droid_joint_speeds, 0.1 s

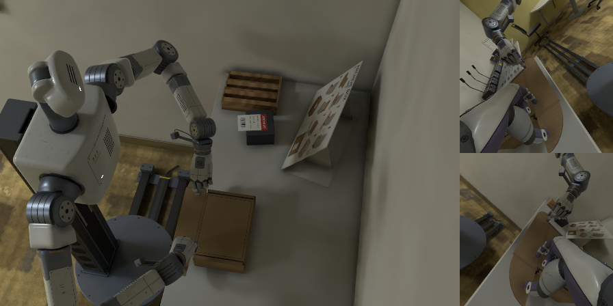R joints 20 53 -51 116 75 -52 -53, 367 -129 102, 10 8 -99, -3 100 7, 36, tips 15 11 124, 15 82 126, 6 44 74, -10 40 66, -21 39 59. L joints 20 57 -54 118 75 -48 -50, 360 143 102, 10 -7 -99, -2 100 -7, 37, tips 15 -11 124, 15 -83 125, 7 -44 75, -10 -40 66, -21 -40 59. Torso joints 769. Camera 686 -720 1793, -13 51 -85, 98 20 -3

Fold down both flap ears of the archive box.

[-0.24, 0.10, 0.15, -0.25, 0.83, 0.38, -0.88, 0.62, 0.000, 0.000, 0.000, 0.000, 0.000, 0.000, 0.000, 0.000, 0.000, 0.000, 0.000, 0.000, 0.000, 0.000, 0.000, -0.22, 0.10, 0.12, -0.25, 0.89, 0.39, -0.91, 0.61, 0.000, 0.000, 0.000, 0.000, 0.000, 0.000, 0.000, 0.000, 0.000, 0.000, 0.000, 0.000, 0.000, 0.000, 0.000, 0.000]
